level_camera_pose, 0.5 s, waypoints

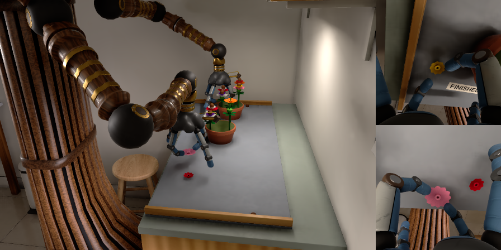R -18 614 1113, 0 100 0, -79 0 -62, 45, tips 0 -34 164, 128 0 170, 0 30 163, -128 0 170. L 156 636 1702, 2 99 -12, 81 -9 -58, 43, tips 0 31 162, 146 0 157, 0 -32 163, -143 0 160. Base. Camera 1511, -1 41 91, 100 3 0
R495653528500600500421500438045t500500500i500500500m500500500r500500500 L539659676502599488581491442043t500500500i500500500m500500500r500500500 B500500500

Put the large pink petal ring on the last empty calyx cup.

R510633543500600500416500446030t500504498i494500504m500495497r506500504 Li499500501r497500497 B500500499
